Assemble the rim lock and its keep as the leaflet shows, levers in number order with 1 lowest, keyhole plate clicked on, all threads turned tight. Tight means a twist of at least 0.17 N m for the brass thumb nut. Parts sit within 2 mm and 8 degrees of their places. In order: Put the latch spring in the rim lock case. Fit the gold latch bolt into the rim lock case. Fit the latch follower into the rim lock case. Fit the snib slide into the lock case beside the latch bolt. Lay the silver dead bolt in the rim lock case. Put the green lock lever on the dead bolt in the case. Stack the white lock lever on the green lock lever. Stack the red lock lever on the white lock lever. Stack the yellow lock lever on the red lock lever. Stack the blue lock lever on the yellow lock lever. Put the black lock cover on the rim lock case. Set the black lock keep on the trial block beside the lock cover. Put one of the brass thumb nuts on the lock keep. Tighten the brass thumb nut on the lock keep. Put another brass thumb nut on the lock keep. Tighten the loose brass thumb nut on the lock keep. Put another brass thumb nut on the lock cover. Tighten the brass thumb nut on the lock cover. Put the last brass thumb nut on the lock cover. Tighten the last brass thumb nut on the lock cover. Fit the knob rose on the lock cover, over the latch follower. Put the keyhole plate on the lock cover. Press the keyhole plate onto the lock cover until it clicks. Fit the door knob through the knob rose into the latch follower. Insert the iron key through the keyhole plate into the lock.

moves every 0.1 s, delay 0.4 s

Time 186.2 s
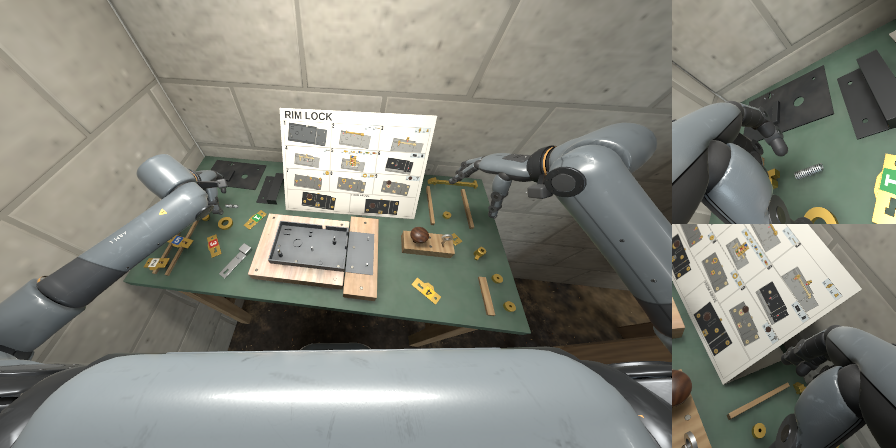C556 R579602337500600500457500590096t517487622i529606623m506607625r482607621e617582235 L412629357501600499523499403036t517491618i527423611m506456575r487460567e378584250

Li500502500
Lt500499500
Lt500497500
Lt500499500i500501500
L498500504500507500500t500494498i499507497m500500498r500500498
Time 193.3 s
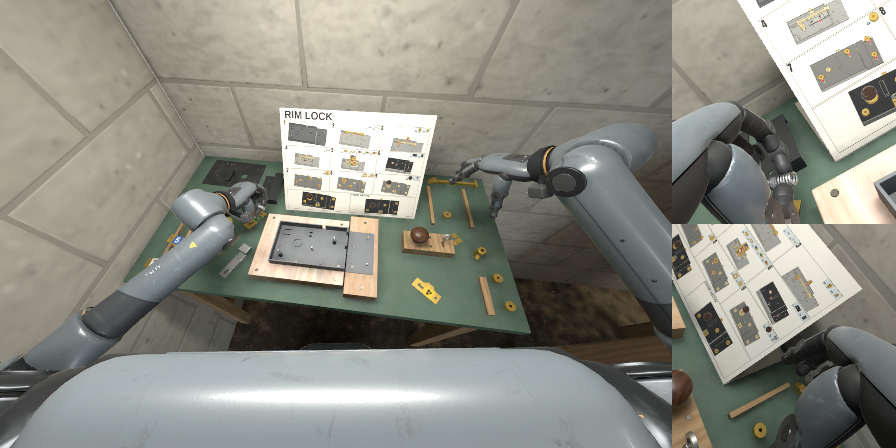C556 R579602336500600500457500590096t517487622i529606623m506607625r482607621e617582235 L444632352520596520494522403001t517467608i525445609m506455565r487458558e385596242

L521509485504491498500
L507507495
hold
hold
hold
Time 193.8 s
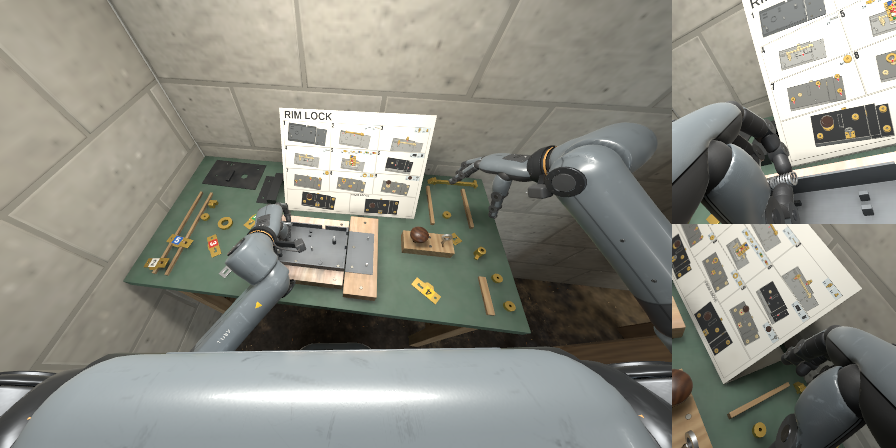C556 R579602336500600500457500590096t517487622i529606623m506607625r482607621e617582235 L464632337519590539528533410001t517467608i525445609m506455565r487458558e412615223

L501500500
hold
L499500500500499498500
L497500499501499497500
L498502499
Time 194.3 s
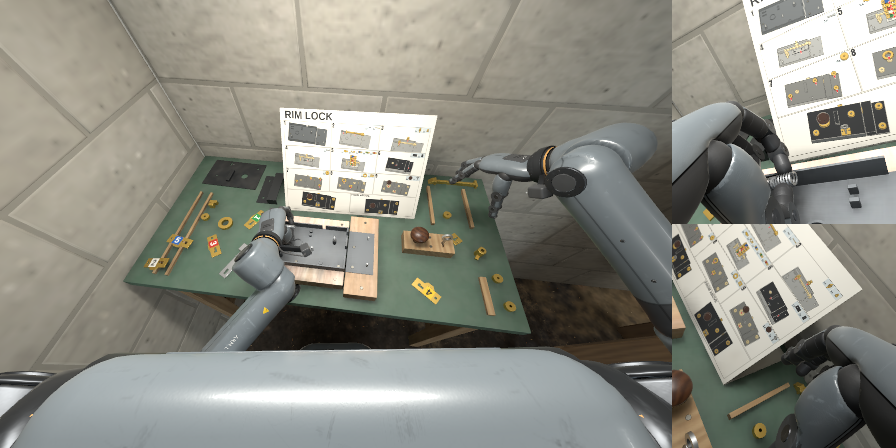C556 R579602336500600500457500590096t517487622i529606623m506607625r482607621e617582235 L465633337519590539529533410001t517467608i525445609m506455565r487458558e415616220

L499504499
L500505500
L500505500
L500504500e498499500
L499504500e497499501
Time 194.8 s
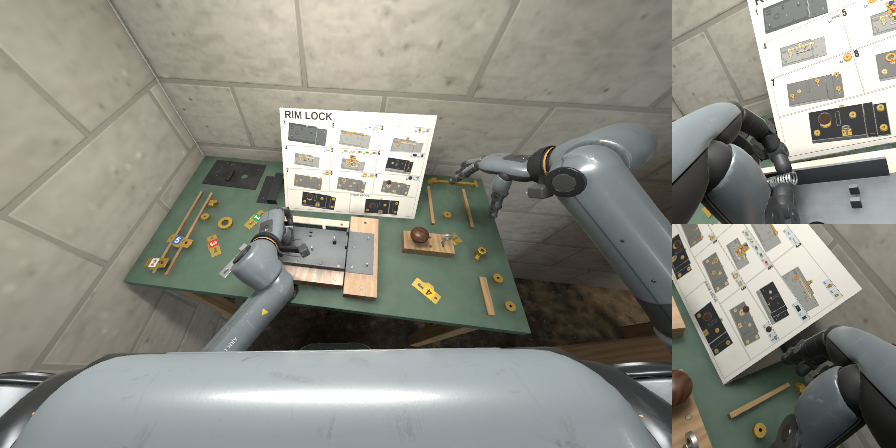C556 R579602336500600500457500590096t517487622i529606623m506607625r482607621e617582235 L464633336521589540530533411001t517467608i525445609m506455565r487458558e415616219

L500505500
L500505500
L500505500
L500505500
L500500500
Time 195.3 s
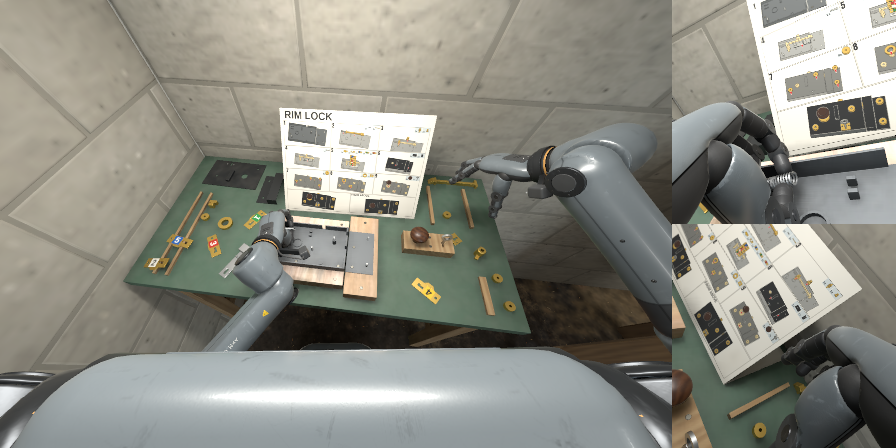C556 R579602336500600500457500590096t517487622i529606623m506607625r482607621e617582235 L464636336521589540530533411001t517467608i525445609m506455565r487458558e415615219

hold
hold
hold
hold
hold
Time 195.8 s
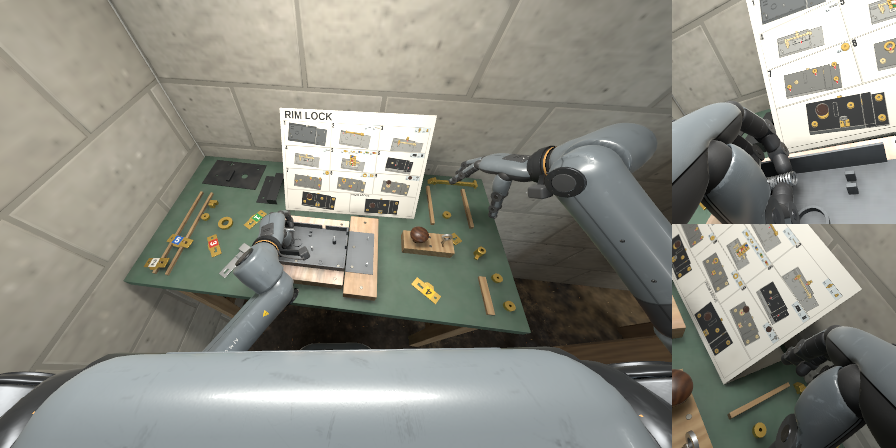C556 R579602336500600500457500590096t517487622i529606623m506607625r482607621e617582235 L464637336521589540530533411000t517467608i525445609m506455565r487458558e415615219

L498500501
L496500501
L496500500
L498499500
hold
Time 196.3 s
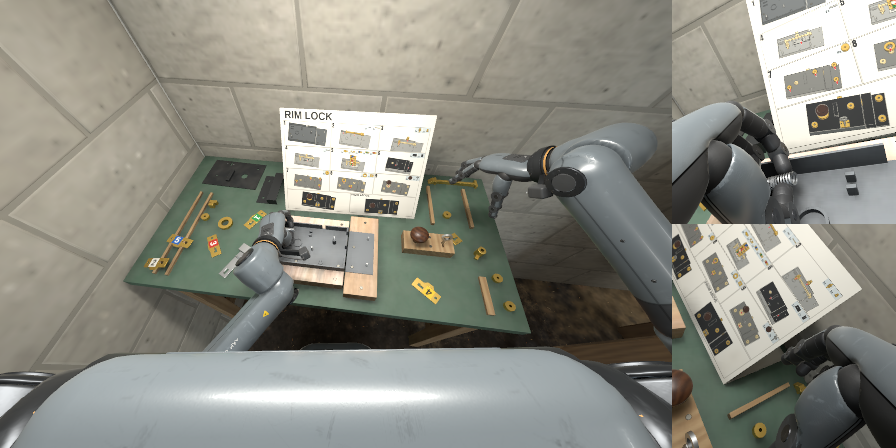C556 R579602336500600500457500590096t517487622i529606623m506607625r482607621e617582235 L464637336521589540530533411000t517467608i525445609m506455565r487458558e415615219

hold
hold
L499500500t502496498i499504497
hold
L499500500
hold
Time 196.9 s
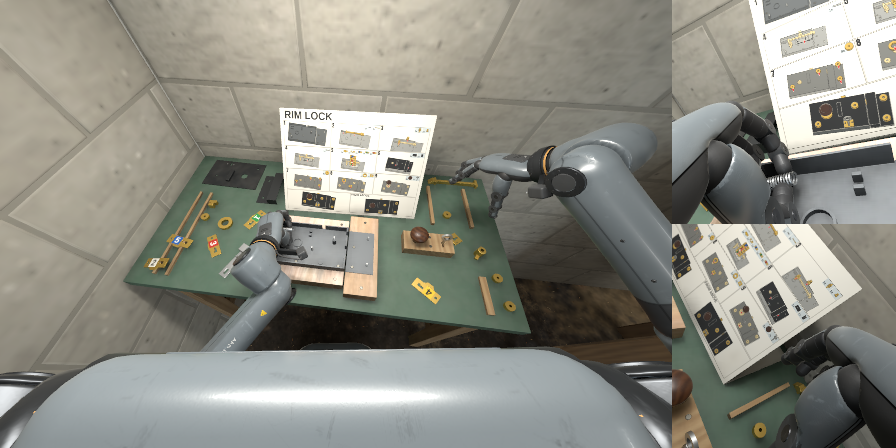C556 R579602336500600500457500590096t517487622i529606623m506607625r482607621e617582235 L463637337521589540530533411000t517467608i525445609m506455565r487458558e414615218

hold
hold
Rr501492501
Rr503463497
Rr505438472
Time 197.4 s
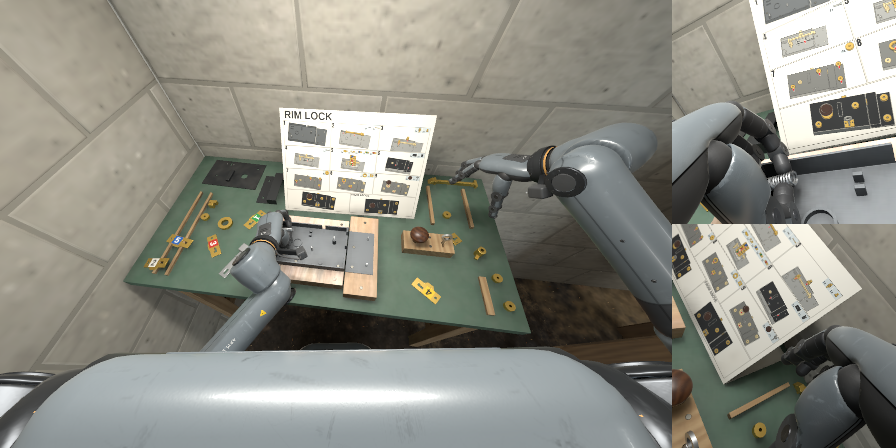C556 R579602336500600500457500590096t517487622i529606623m506607625r482607621e617582235 L462637337521589540530533411001t517467607i525445609m506455565r487458558e414615218

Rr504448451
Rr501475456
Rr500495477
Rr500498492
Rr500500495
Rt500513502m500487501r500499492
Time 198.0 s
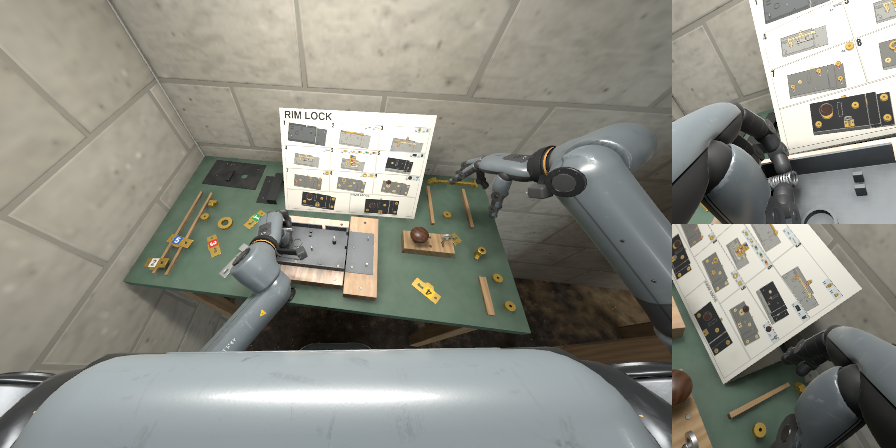C556 R579602336500600500457500590096t517487622i529606623m506607625r487544593e617582235 L462637337521589540530533411001t518467607i525445609m506455565r487458558e414615218

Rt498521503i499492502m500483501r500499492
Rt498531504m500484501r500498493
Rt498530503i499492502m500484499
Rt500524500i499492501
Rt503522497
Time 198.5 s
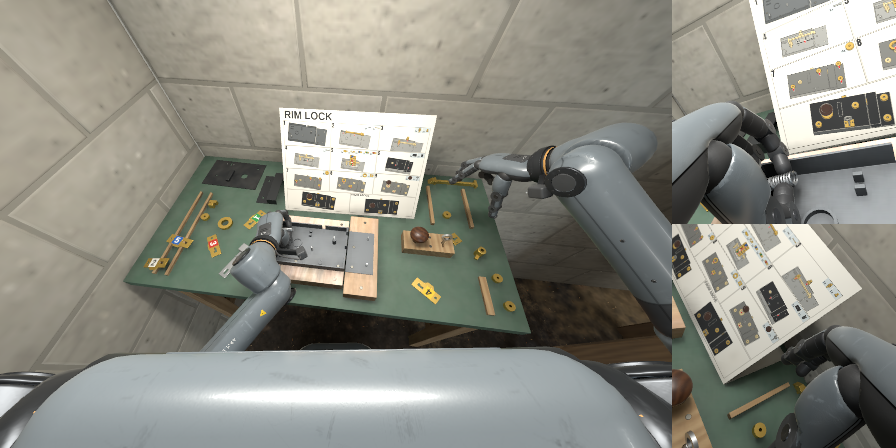C556 R579602336500600500457500590096t517489623i529606623m506604625r487539566e617582235 L462637337521589540530533411001t518467608i525445609m506455565r487458558e414615218

Rt503517496i499495500
Rt503513496i499495500
Rt502510496i499495500
Ri500495500
Ri500495499
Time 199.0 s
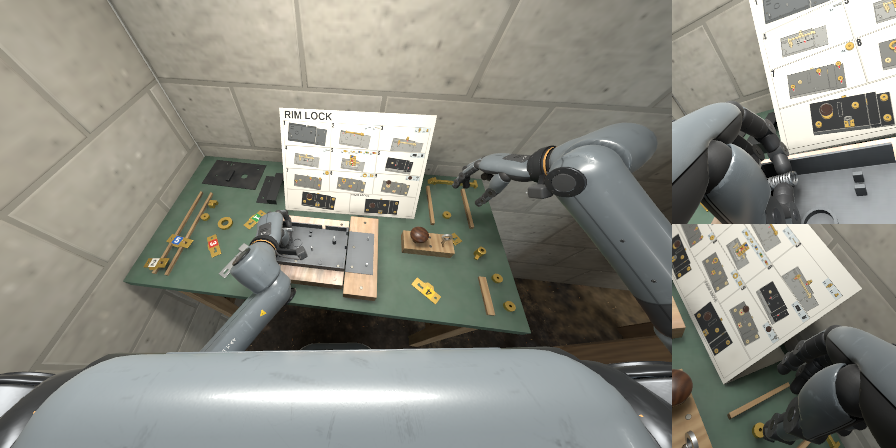C556 R579602336500600500457500590039t515531626i528592626m506580625r487537560e617582235 L462637337521589540530533411001t518467608i525445609m506455565r487458558e414615218

hold
Ri500496499
R503504507502502501500i500497499 Lt501498499i500502499
R509512519505506502500 Lt499500500i500501500
R514520530508510503500 Lt500501500i500499500
R517525537510512504500 Lt500502500i500498500
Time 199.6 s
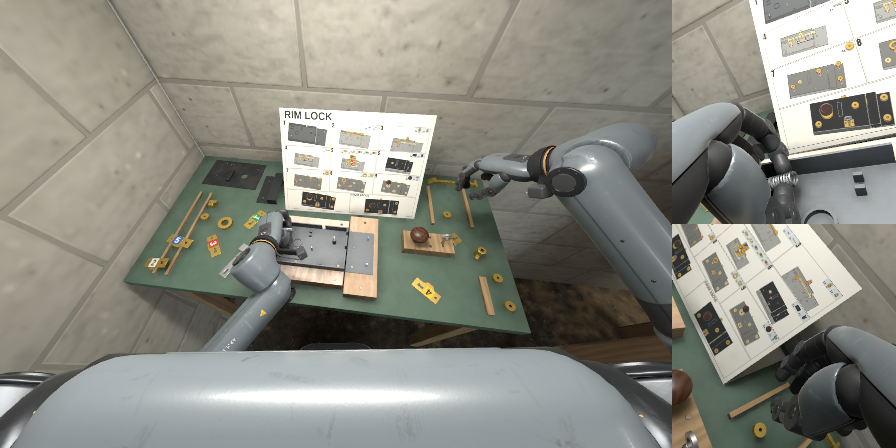C556 R579602336500600500457500590018t519547621i527583626m506580625r487537559e617582235 L462637337521589540530533411001t518467608i525445609m506455565r487458558e414615218

R519527540512513503500 Li500497500
R519528540513514503500 Lt500503500i500497500
R519528540513514502500 Lt500501500i500495500m500501504r500501503
R519528541513514501500 Lm500500506r500501505
R518528541513513501500 Lt500499500m500500506r500501506
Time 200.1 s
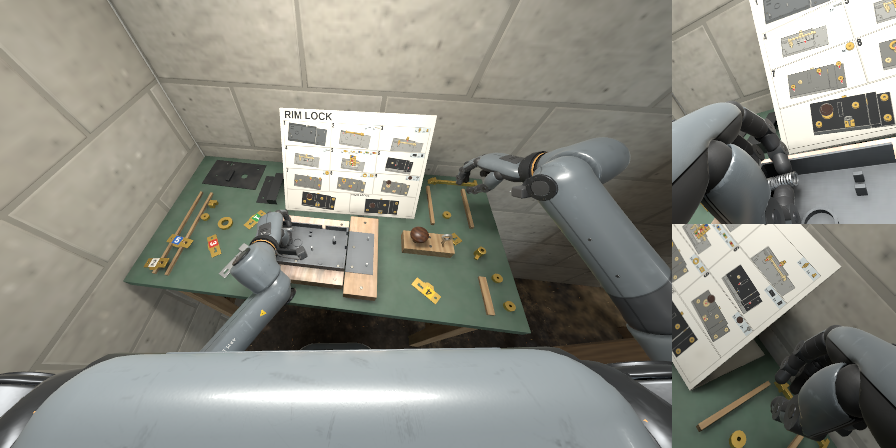C556 R584610349496599511469489595016t519548621i527580625m506580625r487537559e614587237 L462637337521589540530533411003t517469608i525444609m506455565r487458558e414615218

R517528540512513500500 Lm500500505r500501505
R516525536511512499500 L500497500m500501504
R512521530510510499500 L500491500r500500502
R508515520507507500500 L496484503497505502500m500500502
R503507509504504500500 L488477507492514505500
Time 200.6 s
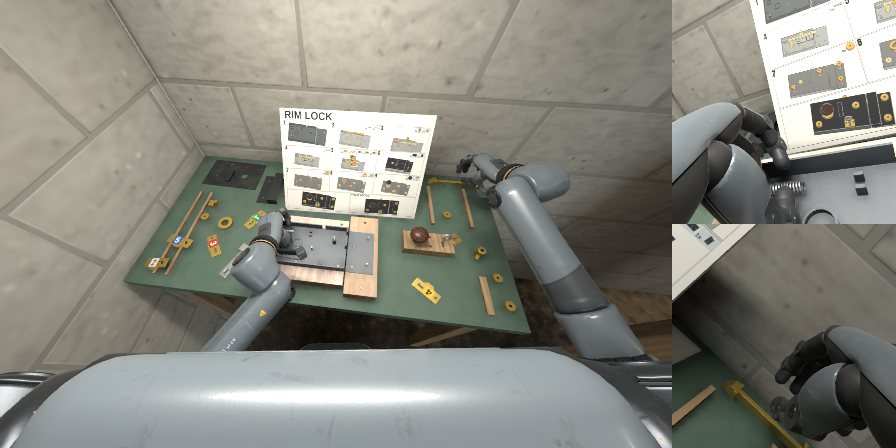C556 R595625372498594534494466594016t519548621i527580625m506580625r487537559e602602245 L462637337521589540530533411007t517470608i525438609m506455570r487459563e414615218

L480475511488520508500
L474476513487523510500
L472479514487524511500e448460543
L471480514488524511500e455455540
L472481513490523512500
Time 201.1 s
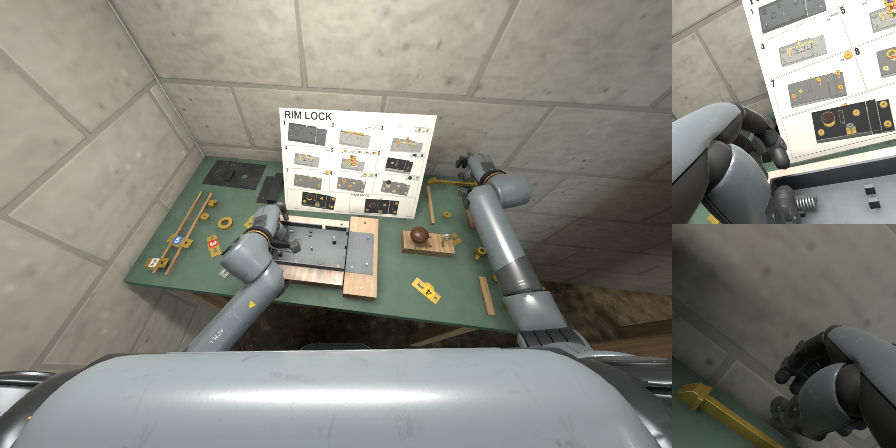C556 R600634386505588547508453588016t519548621i527580625m506580625r487537559e589610254 L460630338521592534520529407007t517470608i525438609m506456575r487460567e407613224

L474483512492522512500
L481487509494516509500
L492494504497507504500
L499499500
hold
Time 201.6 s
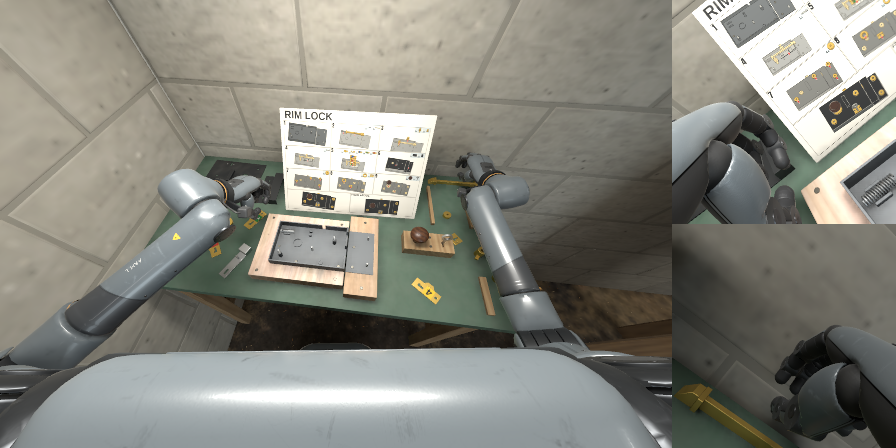C556 R601634386505588547509453588016t519548621i527580625m506580625r487537559e589611254 L445619344508599506473508404007t517470608i525438609m506456575r487460567e383593246

hold
hold
hold
Re489506502
Re477511505
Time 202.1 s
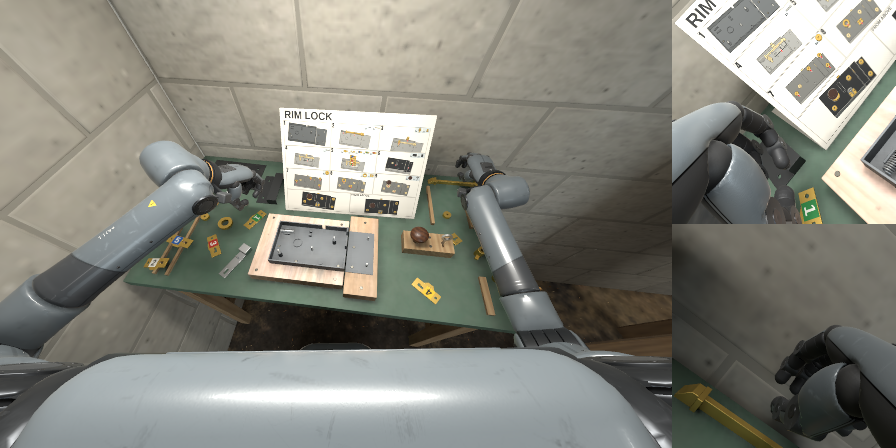C556 R601634386505588547509453588016t519548621i527580625m506580625r487537559e588611254 L440616347500600500459500409007t517470608i525438609m506456575r487460567e379585252

Re471512507
Re469511509
Re468509510
R500501500e471506510
Re483503507
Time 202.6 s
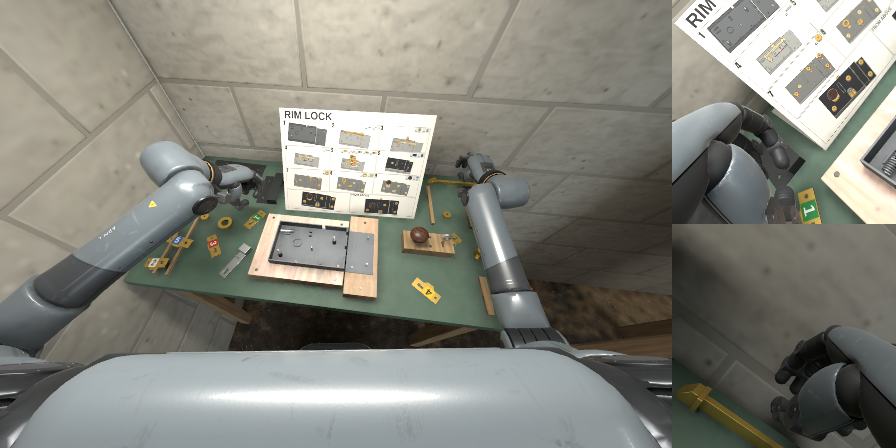C556 R601634386505588547509453588016t519548621i527580625m506580625r487537559e584613255 L440616347500600500459500409007t517470608i525438609m506456575r487460567e379586252

hold
hold
R499511500499501499500
R498522501499502499500
R498526501e500501498
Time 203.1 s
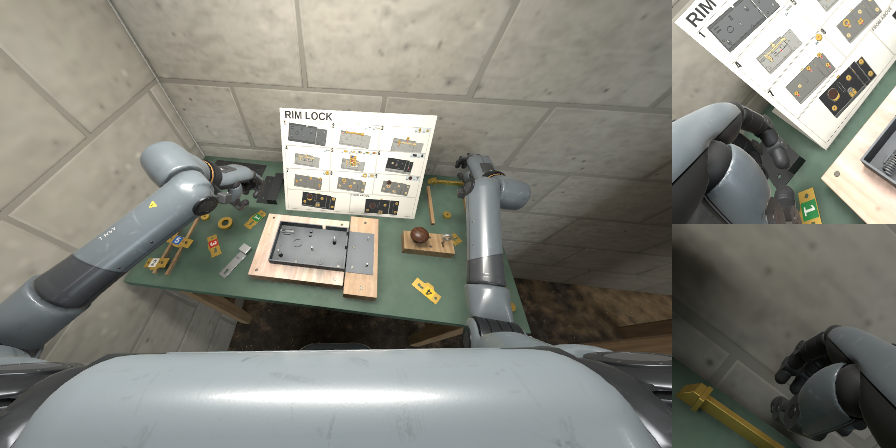C556 R601634386505588547508453588016t519548621i527580625m506580625r487537559e570617259 L440616346500600500459500409007t517470608i525438609m506456575r487460567e379586252

R500524501e507499496
R502520499e506499497
R501514499e502500499
R500507499
R499503500
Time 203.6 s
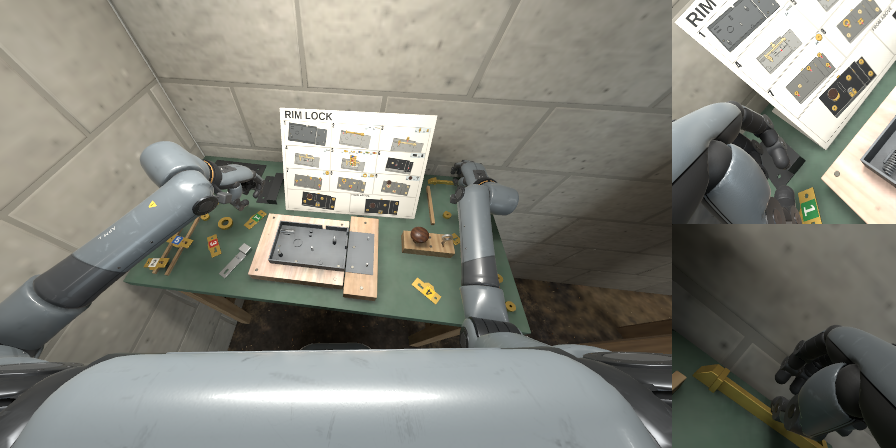C556 R600643386506589546509454588016t519548621i527580625m506580625r487537559e569617259 L440616346500600500459500409007t517470608i525438609m506456575r487460567e379586252

Rt500498500
Rt500496500
Rt501500499i499492500m500493500
Rt502502499i499492501m500491501
Rt503507498i499492501m500491501
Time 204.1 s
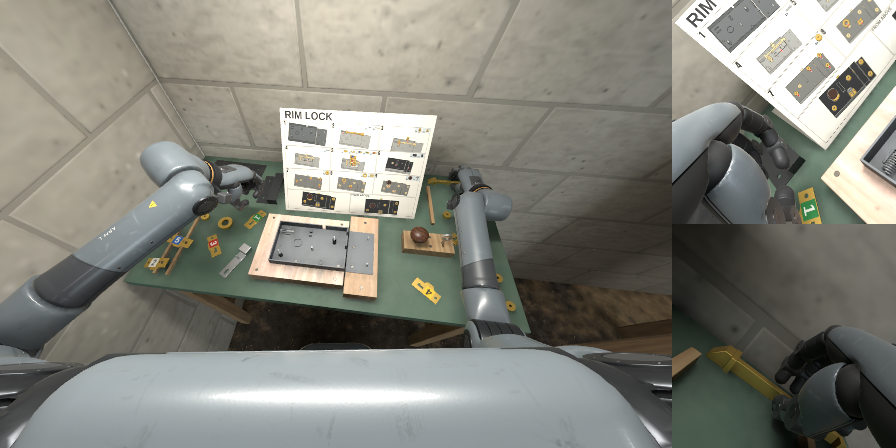C556 R600647386506588546509453588014t519550620i527580625m506580625r487537559e570617259 L440616347500600500459500409007t517470608i525438609m506456575r487460567e379586252

Rt502507498i499493501m500491501
Rt500504499i499493501m500491501
Rt499504498i499491500m500490500
Rt499506497i499491499m500490498
Rt499507496
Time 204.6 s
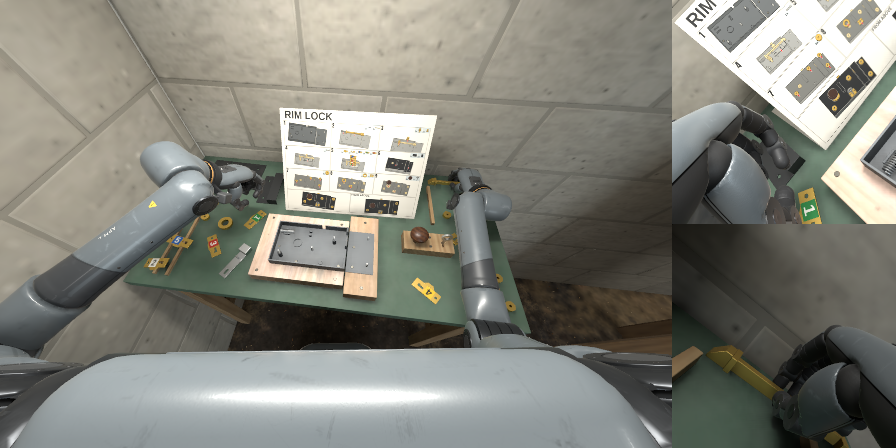C556 R600648386506588546509453588004t521552618i526573626m506572626r487537559e570617258 L440616346500600500459500409007t517470608i525438609m506456575r487460567e379586252

Rt499509494m500492498
Rt500511493
Rt501513492
hold
hold
R500495500
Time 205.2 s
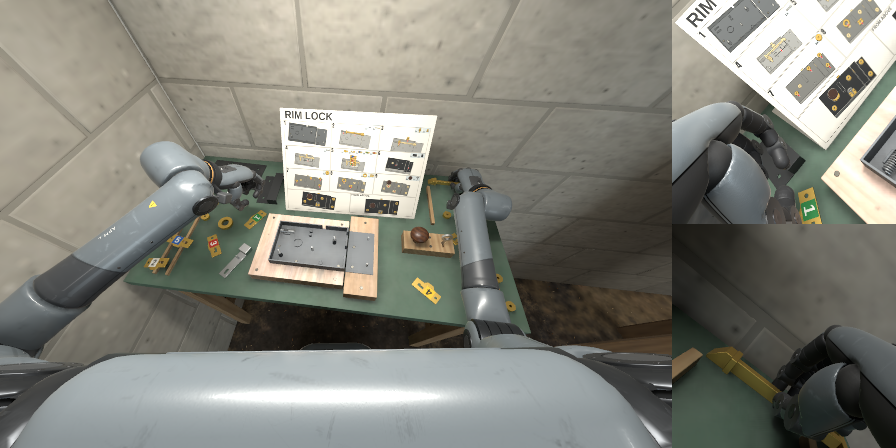C556 R600648386506588546509453588001t519551618i526570627m506568628r487537559e570617259 L440616347500600500459500409007t517470608i525438609m506456575r487460567e379586252

R500490499
R501484500
R500480500500500499500
R500475500
R500473500500500500500
R501482503
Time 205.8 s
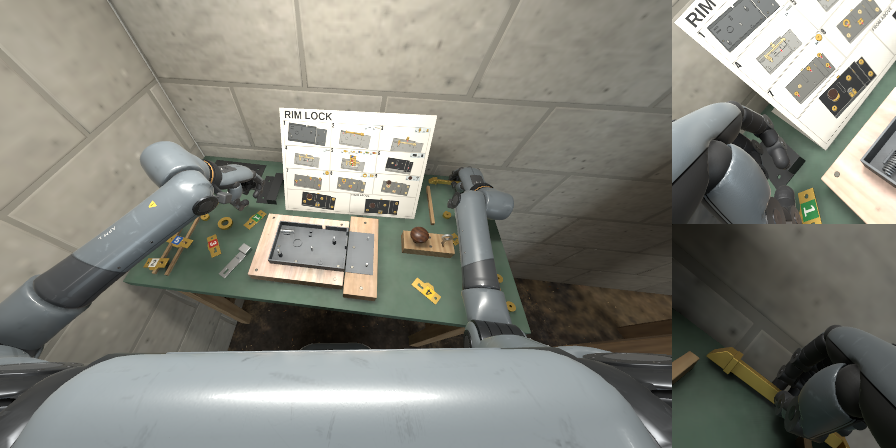C556 R600646386506589546510454588000t519553617i526570627m506568628r487537559e570617258 L440616346500600500459500409007t517470608i525438609m506456575r487460567e379586252

R501494505500499501500
R501500503
R501500501501499500500
hold
hold
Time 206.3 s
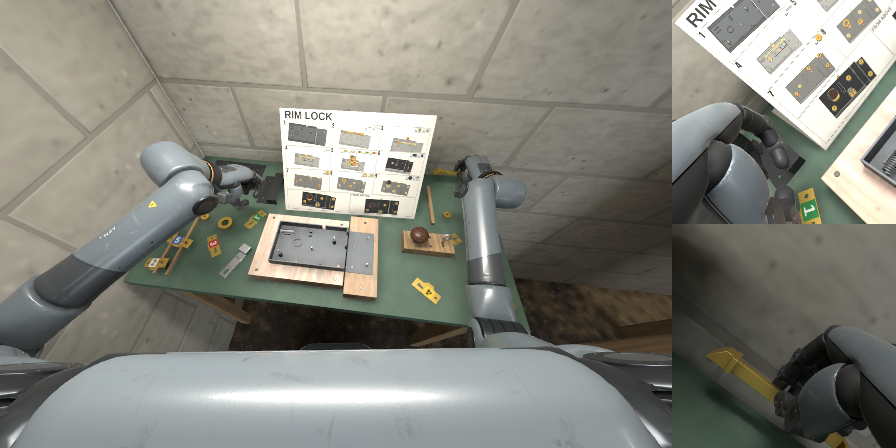C556 R601635387507589546509454588000t519553617i526570627m506568628r487537559e571617259 L440616347500600500459500409007t517470608i525438609m506456575r487460567e379586252

hold
hold
B496500500
B483500500
B469500500
B461500500
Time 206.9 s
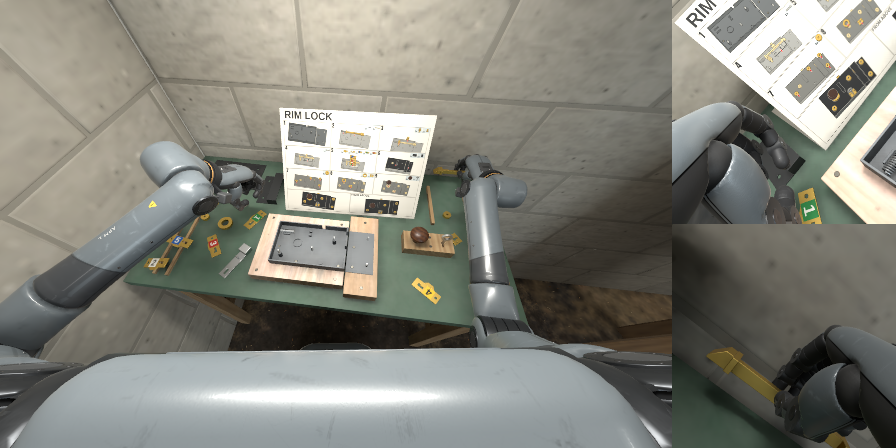C556 R601635387506588546508453588000t519553617i526570627m506568628r487537559e573616260 L440616346500600500459500409007t517470608i525438609m506456575r487460567e379586252

B463500500
B475500501
hold
hold
hold
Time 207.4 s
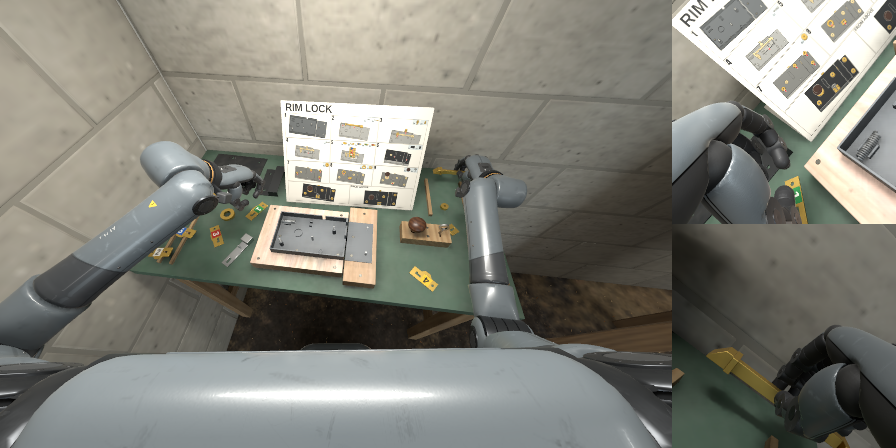C556 R601636387506589546508454588000t519553617i526570627m506568628r487537559e572616259 L440616346500600500459500409007t517470608i525438609m506456575r487460567e379586251

hold
hold
hold
hold
hold
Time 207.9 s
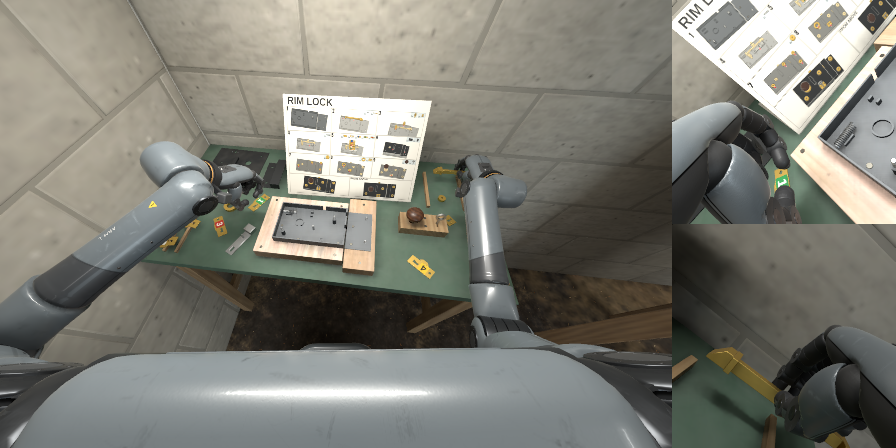C557 R601636387506589546508454588000t519553617i526570627m506568628r487537559e573616258 L440617346500600500459500409007t517470608i525438609m506456575r487460567e379585250

hold
hold
R501483497501491500500
R501468495501481500500
R499463489501477500500
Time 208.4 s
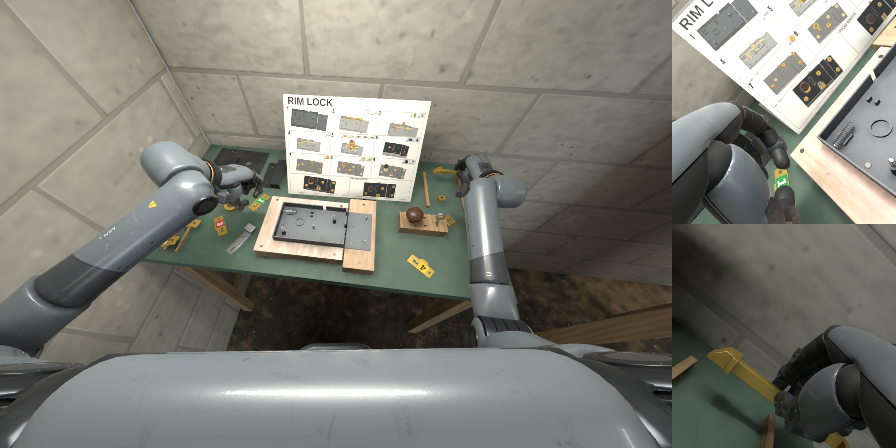C556 R601636387506589546508453588000t519553617i526570627m506568628r487537559e573616259 L440616346500600500459500409007t517470608i525438609m506456575r487460567e379586251

R496466482501476501500e545477487
R492471475501475501500e535479486
R489478469501474500500e528482484
R487487465501474501500e520487484
R488494464501475501500
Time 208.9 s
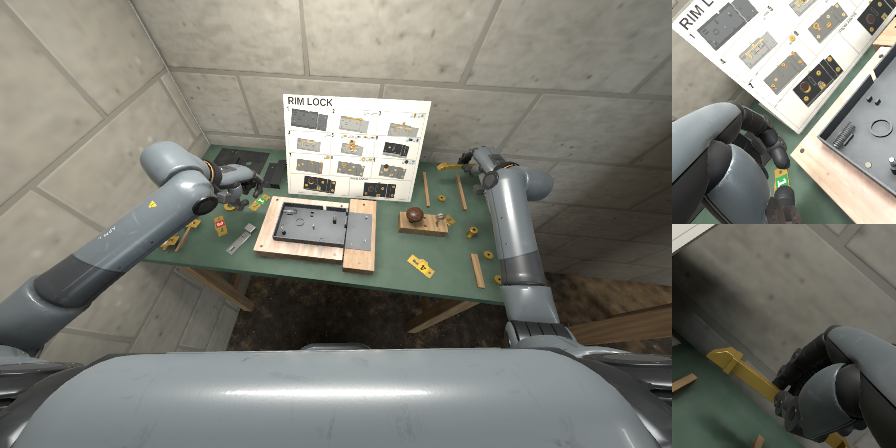C556 R601627386498588547492453588000t519553617i526570627m506568628r487537559e588610256 L440616346500600500459500409007t517470608i525438609m506456575r487460567e379586252

R488498463501475501500
R487498463500474501500
R487498463500474501500
R487499463500474501500
R487500463500475502500
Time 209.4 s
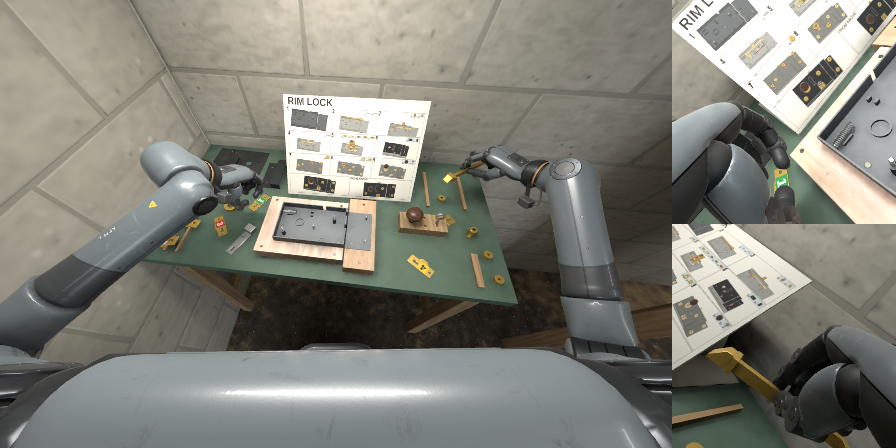C556 R594617368474587541451451572000t519553617i526570627m506568628r487537559e601602248 L440616346500600500459500409007t517470608i525438609m506456575r487460567e379586252

R487499464500475502500
R486500464500474501500
R486500464500474501500
R486500464500474501500
R486502464499474501500e508491499
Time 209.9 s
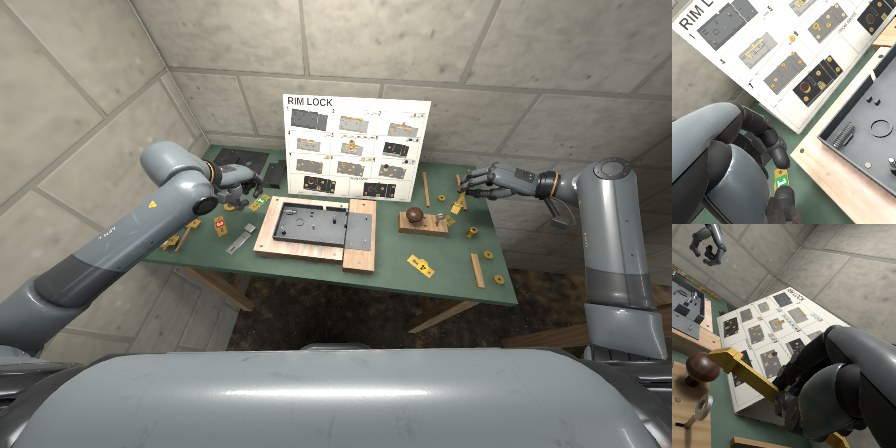C556 R587616348456586526424449542000t519553617i526570627m506568628r487537559e604600245 L440616346500600500459500409007t517470608i525438609m506456575r487460567e379586252

R486508466499475501500e514484499
R487516468499475501500e515481502
R490525475499475501500e511483511
R492532482499475501500e507487521
R494537490499475501500e501491531
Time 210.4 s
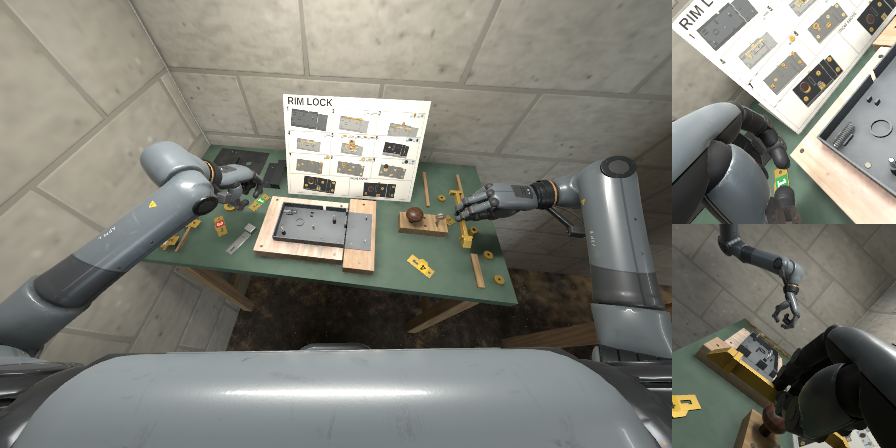C556 R579617328448585503415448502000t519553617i526570627m506568628r487537559e606598245 L440616346500600500459500409007t517470608i525438609m506456575r487460567e379586252

R497538496499475501500e494495537
R498535499500477500500e492494539
R498531501500481500500e493489537
R500517501500489500500e497490524
R501505500
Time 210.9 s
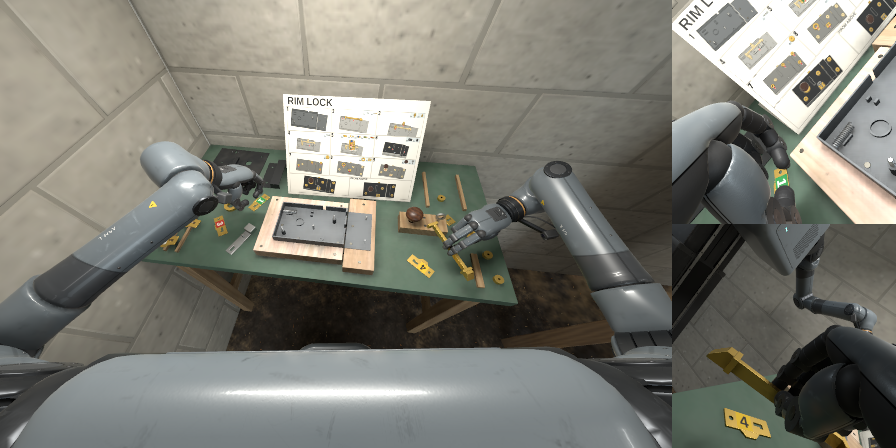C556 R574632315451584477424446464000t519553617i526570627m506568628r487537559e611590253 L440616346500600500459500409007t517470608i525438609m506456575r487460567e379586252

hold
R500499499500500499500
hold
R499501500501500498500
R499503500501500497500e503494500
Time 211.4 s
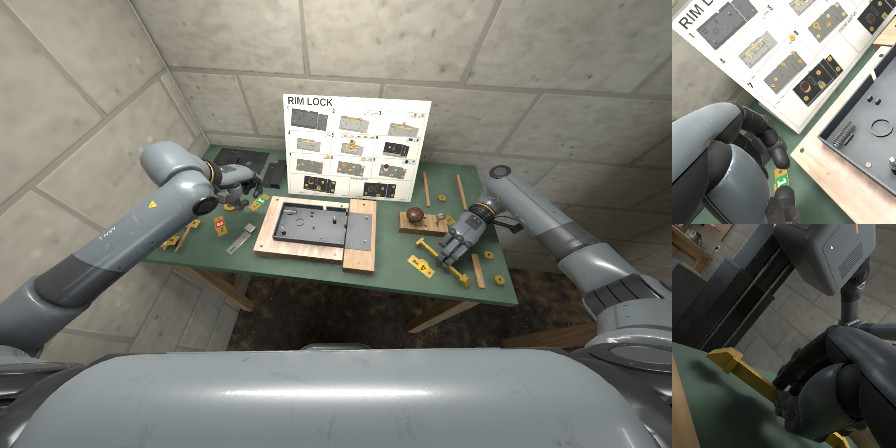C556 R574644314458583464438444445000t519553617i526570627m506569628r487537559e608586267 L440616346500600500459500409007t517470608i525438609m506456575r487460567e379586251

R500503499501501498500e504493502
R501503500e502495502
R500504500e501497503
R500503500e501496504
R500503500e501496504
